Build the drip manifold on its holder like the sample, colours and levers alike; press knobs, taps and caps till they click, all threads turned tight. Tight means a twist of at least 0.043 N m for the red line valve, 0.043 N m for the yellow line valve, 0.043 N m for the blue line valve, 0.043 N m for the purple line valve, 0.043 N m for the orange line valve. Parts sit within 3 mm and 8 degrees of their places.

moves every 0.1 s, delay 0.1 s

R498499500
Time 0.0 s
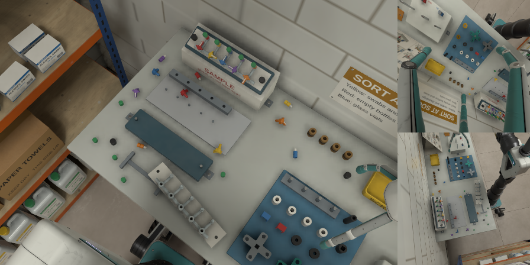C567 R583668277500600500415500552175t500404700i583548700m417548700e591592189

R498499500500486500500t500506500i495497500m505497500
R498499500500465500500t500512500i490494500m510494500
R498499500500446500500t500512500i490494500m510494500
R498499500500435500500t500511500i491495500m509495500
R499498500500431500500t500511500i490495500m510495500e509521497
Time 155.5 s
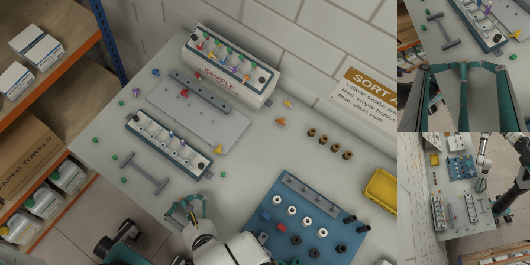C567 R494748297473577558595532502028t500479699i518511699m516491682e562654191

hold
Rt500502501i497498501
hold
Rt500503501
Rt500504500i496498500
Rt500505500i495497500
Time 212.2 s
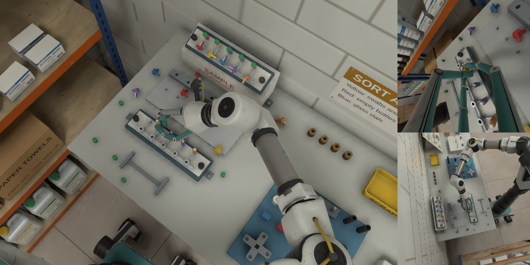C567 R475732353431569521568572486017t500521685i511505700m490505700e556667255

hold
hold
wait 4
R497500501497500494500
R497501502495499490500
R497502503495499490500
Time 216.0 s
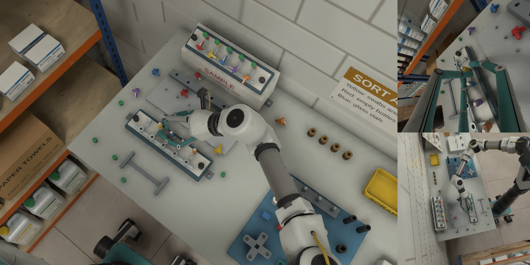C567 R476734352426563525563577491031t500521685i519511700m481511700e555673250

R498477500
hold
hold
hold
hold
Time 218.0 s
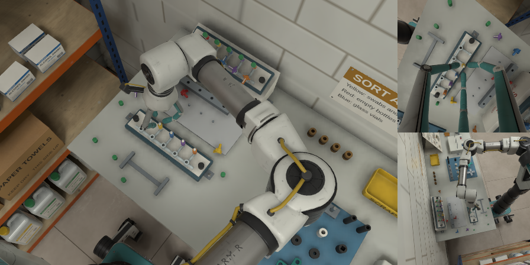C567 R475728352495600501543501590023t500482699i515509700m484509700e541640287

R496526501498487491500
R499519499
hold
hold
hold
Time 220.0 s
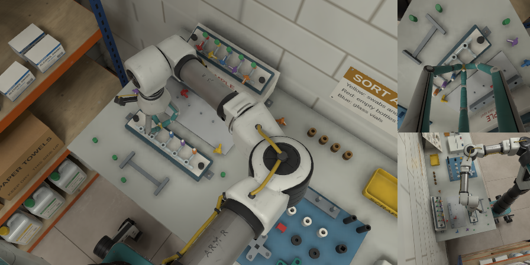C567 R476735353500600500537500593008t500490698i509505698m492505699e536642291

R498499500500543500500m518489492
R498499500500559500500t500514495i481489492m519489492
R498499500500565500500m519488491
R499499499500567500500t500516494i479488490m522487490
R499499499500567500500t500518493i476487489m524486488
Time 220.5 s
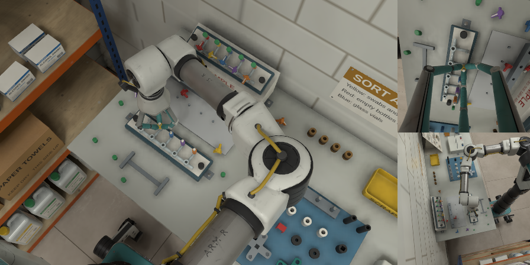C567 R476735353500600500594500535007t500490698i509505698m492505699e536642291

R499499499500567500500
R498499500500567500500e501501499
R498499500500568500500
R498499500500568500500
R499499500500567500500
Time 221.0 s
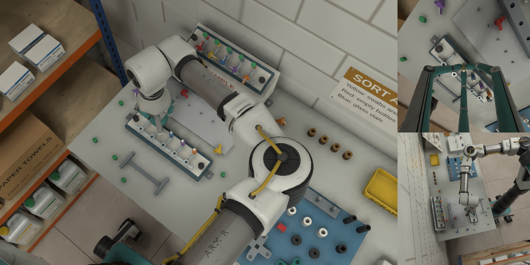C567 R476735353500600500587500451007t500490698i508505698m492505699e536643291

R499499500500567500500
R499499500500567499500
R498499499500568499500
R498499499500568500500e500501500
R498499499500567500500
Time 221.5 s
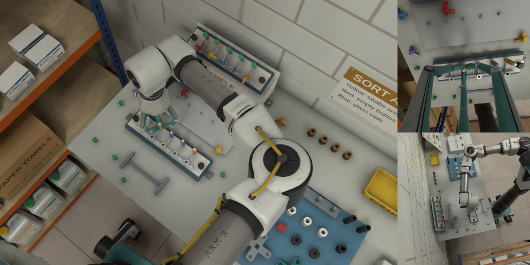C567 R476735352500600500500500400007t500490698i508505698m492505699e536644291

R499499500500567500500
R499499500500567500500
R498499500500568500500
R499499500500568500500
R499499500500568500500
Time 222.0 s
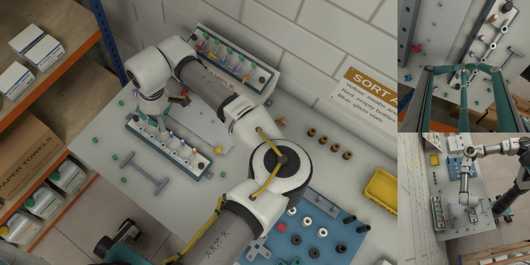C567 R476735353500600500424500435007t500490698i509505698m492505699e537645290

R499499500500567500500e500501500
R498499499500567500500
R498499499500567500500
R498499499500567500500
R499499500499564500500
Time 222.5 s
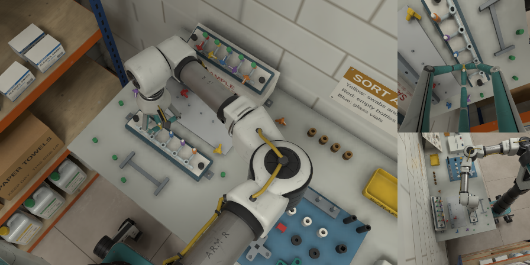C567 R476735353500600500403500525007t500490698i508505698m492505699e537645290

R499499500499546500500
R498499500500526500500
hold
hold
hold
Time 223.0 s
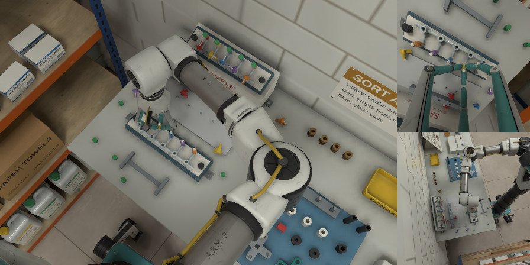C567 R476735353500600500421500562007t500490698i508505698m492505699e537646290

hold
Rt500509497i488493495m513492495
Rt500501500i500500501m500500501
Rt500499500i501500500m499501500
Rt500499500i501501500m499501500
Rt500498499i501501499m499501499
Rt500498499i502501499m498501499
Rt500496500i503502500m497502500
Ri504502500m496502500
Rt500497501i503502501m497502501
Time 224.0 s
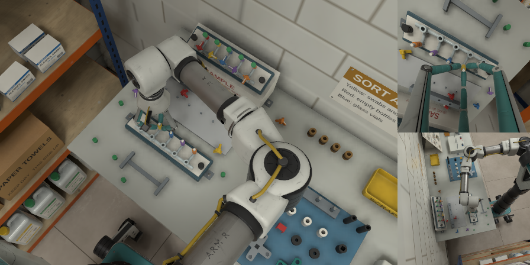C567 R476735353500600500421500561018t500484698i513508699m487508699e537646290

Rt500498501i502501501
Ri502501501m499501501
hold
Rm499500500
Rt500499500
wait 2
R499499500500478500500
R499499500500457500500
R499499500500440499500
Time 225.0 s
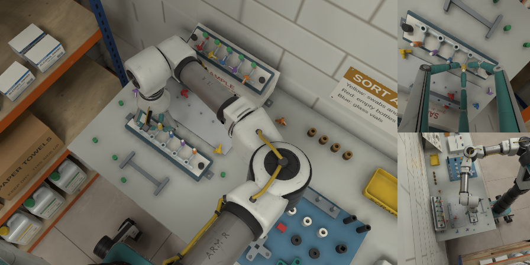C567 R476735353500600500411500545024t500481699i516509700m484509700e537646290

R499499499500434499500
R498499499500432499500
R498499499500432500500e500494501
R498499500500432500500
R499499500500432500500
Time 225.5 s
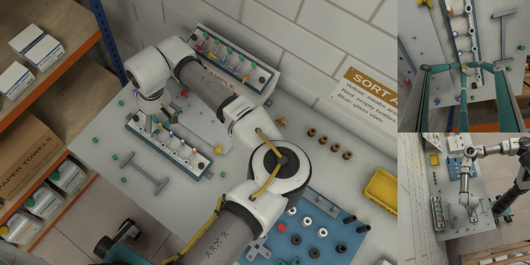C567 R476735353500600500407500462024t500481699i516509700m484509700e536644291

R499499500500432500500
R499499500500432500500
R499499499500432500500
R499499499500432500500
R498499499500432500500
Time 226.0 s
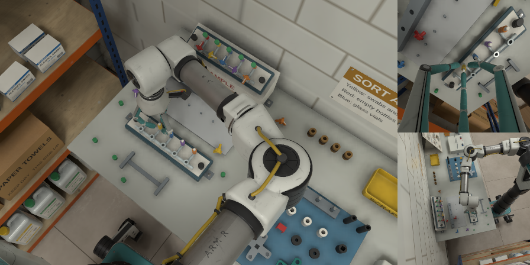C567 R476735353500600500479500402024t500481699i516509700m484509700e536644291

R498499500500432500500
R498499500501432500500
R499499500501432500500
R499499499500431500500
R499499499500431500500e500497500
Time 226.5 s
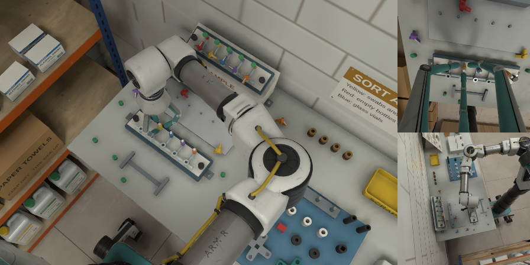C567 R476735353500600500576500435024t500481699i516509700m484509700e537643291

R499499500500432500500
R499499500500432500500
R499499500500432500500
R498499500500432500500
R498499500500432500500
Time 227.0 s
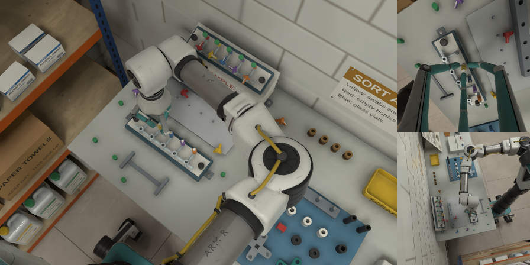C567 R476735353500600500596500526024t500481699i516509700m484509700e536642291

R498499499500432500500
R499499499501432500500
R499499499501431500500
R499499500500431500500
R499499500500432499500
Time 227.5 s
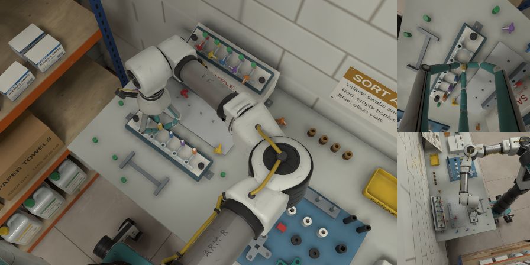C567 R476735352500600500532500595024t500481699i516509700m484509700e536642291

R498499500500432499500
R498499500500436500500
R498499499500453500500
hold
hold
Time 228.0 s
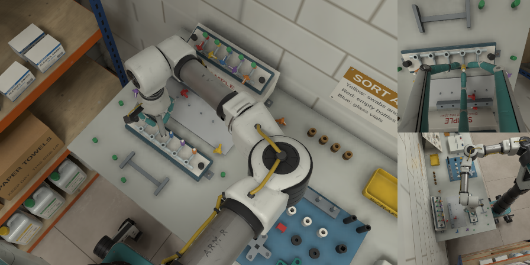C567 R476735353500600500459500591024t500481699i516509700m484509700e536642291

R499499500
hold
hold
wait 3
Rt500504500i496497500m505498500
hold
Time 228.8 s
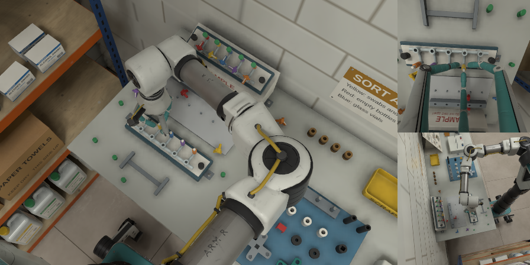C567 R476735353500600500455500589020t500484699i514508700m486508700e536642291

R498499499t500504500i495497500m505498500
Rt500504500i496498500m504498500e500496501
Rt500504500
Rt500501500i497499499m502498499
Rt500506498i490494496m510494496
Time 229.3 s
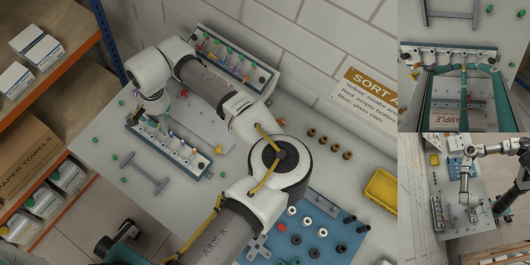C567 R476735352500600500455500589011t500488699i510505700m490506700e536641291

Rt500511495i483490492m517490492
Rt500512495i483490492m518490492
Rt500512495i483491492
Rt500514495i480489491m520489491
Rt500515494i478488490m522488490
Rm522487489
Rt500516494i477488489m523487489
hold
Ri476487488m524486488
R498498500500503500500
R498498500500521500500
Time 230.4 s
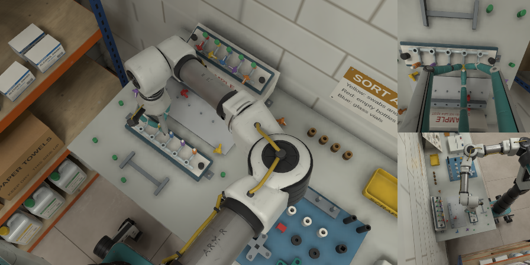C567 R476735352500600500455500589007t500490698i508504699m492505699e536641291

R498498500500542500500
R499498500500558500500
R499498500500565500500
R499498500500567500500
R498498500500568500500
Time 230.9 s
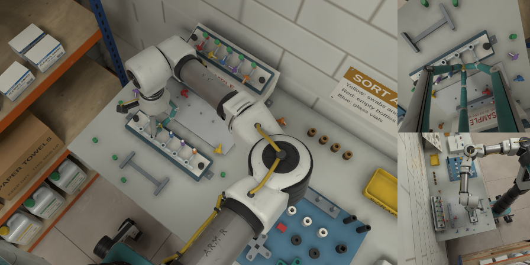C567 R476736353500600500537500593007t500490698i508504699m492505699e536641291

R498498500500568500500
R498498499500568500500
R498498499500568500500
R498498499500568500500
R498498499500568500500
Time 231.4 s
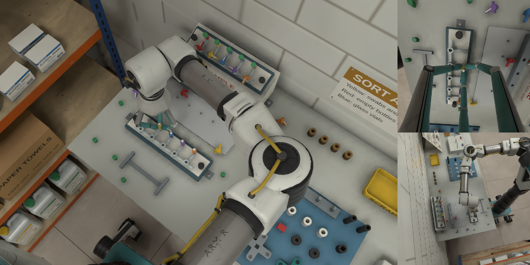C567 R476736353500600500598500522007t500490698i508504699m492505699e536642291

R498498499500568500500
R498498500500568500500
R498498500500568500500e500498500
R498498500500568500500
R498498500500568500500
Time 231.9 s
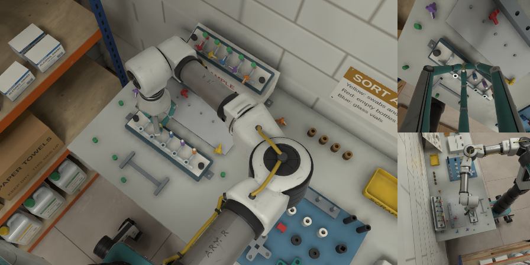C567 R476736352500600500573500432007t500490698i508504699m492505699e536642291

R498498500500568500500
R498498500500568500500
R498498500500568500500
R498498500500568500500
R498498500500568500500
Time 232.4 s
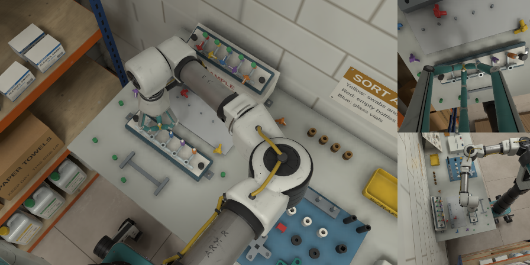C567 R476736352500600500495500400007t500490698i508504699m492505699e536643291

R498498500500568500500i475488488m523485488
R499498500500568499500
R499498500500568499500
R499498500500568500500
R499498500500565500500i473491488m521482488
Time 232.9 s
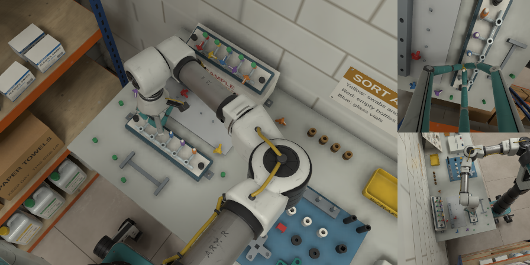C567 R475736353500600500415500448007t500490698i510501699m495508698e536645291

R499498500500547500500t500510497i479498493m511485494
R499498499i477501493m508483494
R499498499500510500500t500509497i477502493m507481494
Rt500511496i474500491m509480492
Rt500513495i473499490m512479491
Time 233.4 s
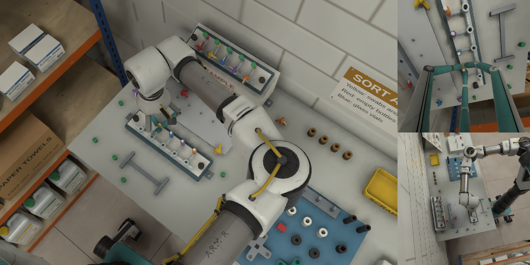C567 R476736353500600500401500486007t500490698i510502699m494507699e536646290

Rt500514495i471498489m514479490
R499498499500512500500i472499489e500498500
R499498499500532500500m513478490
R499498499500539500500t501513495i472500489
R498498499500530500500t501513495m512477490
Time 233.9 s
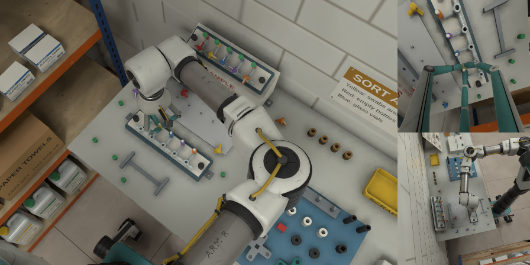C567 R476736352500600500401500511007t500490698i509501698m494508699e537645290

Rt501513495i473503491m513475490
Rt501514495i473503490m513473489
hold
hold
Rt501510496i483497493m514485492
Rt500504499i493501498m503493498
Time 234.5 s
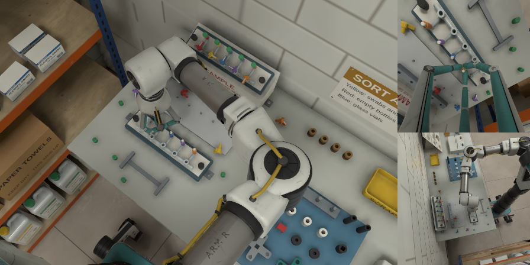C567 R476736352500600500403500524007t500490698i509500698m494508699e537646290

Rt500499500i500501500m499500500
Rt500499500i500502500m498500500
Rt500498500i500502500m497500500
Rt500498500i501502500m497500500
Rt500495500i505505500m493502500
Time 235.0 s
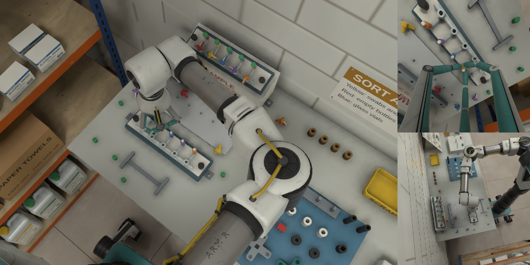C567 R476735353500600500403500524012t500487698i511501699m492510699e537646290

Rt500494500i506508500m493501500
Rt500496501i504507501m494500501
hold
Rm498499501
Ri500501500
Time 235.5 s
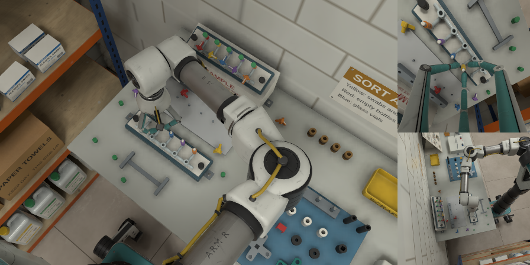C567 R476736353500600500403500524025t500481699i516509699m484510700e537646290

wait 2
R505486502499502499500t500494500i505503500m495503500
R513474506499504497500t500489500i509506500m490505500
R531471515497508495500t500484500i513508500m486508500
R548479522496512492500t500483500i515509500m485508500
R560490528495515491500t500483500i516509500m485509500
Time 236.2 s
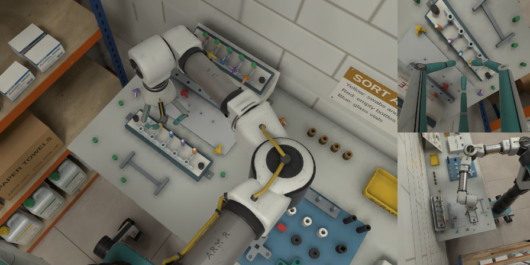C567 R484728356504600497405505532057t500465699i530517699m470517700e537641291

R564498530495516489500t500483500i516509500m485509500
R562505529496515489500t500483500i516509500m484509500
R555509525497514490500t500483500i515509500m484509500
R538509517499510492500t500483500i515509500m485509499
R520505508t500487500i511506500m489507499
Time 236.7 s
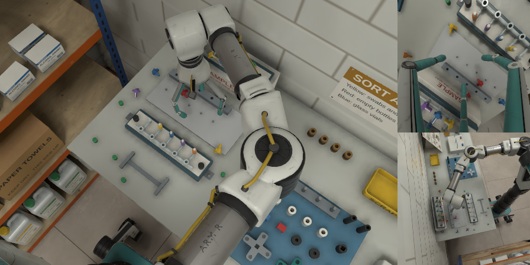C567 R510730368517598489416520550118t500434700i556533700m444533700e532640295

hold
hold
hold
R499499500500500500500
hold
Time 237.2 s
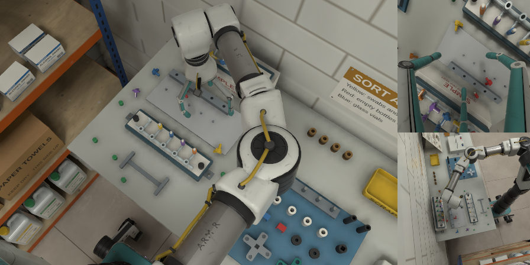C567 R512730368518598489417521551127t500430700i560535700m440535699e531640295

hold
hold
R498505500
R498511500
R498516500
R498518500
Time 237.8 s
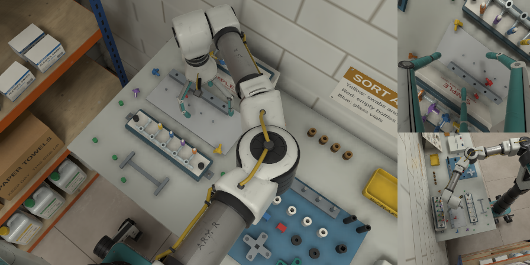C567 R512733369518598489417521551127t500430700i560535700m440535699e531642295

R498518499
R498518499
R498516499
R497513498
R496508495
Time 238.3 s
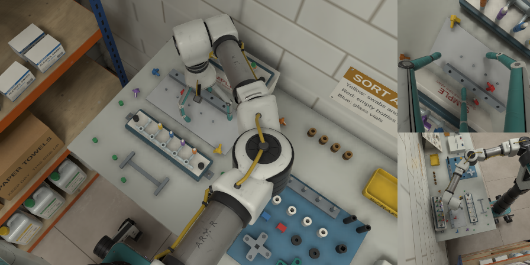C567 R511741368518598489417521551128t500430700i560535700m439535699e530646296

R494504493
R493501491m502500501
R492500490
R491499491m504499501
R492498491499500500500
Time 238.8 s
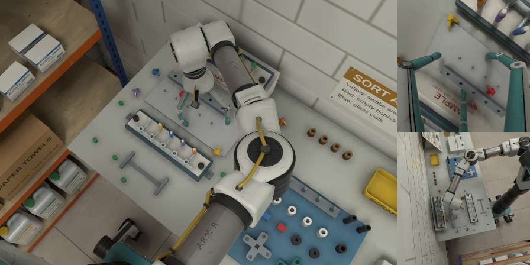C567 R509742366518598490417521551129t500430700i560535700m437536699e531646294

R493494492
R494489494m504500501
R496482496
R497477499
R499474500
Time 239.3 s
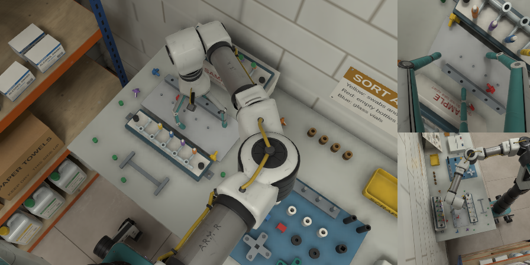C567 R507739363518598489417521551127t500430700i560535700m440535700e533644294

R499474500m499500499
R499480500m498500499
hold
hold
hold
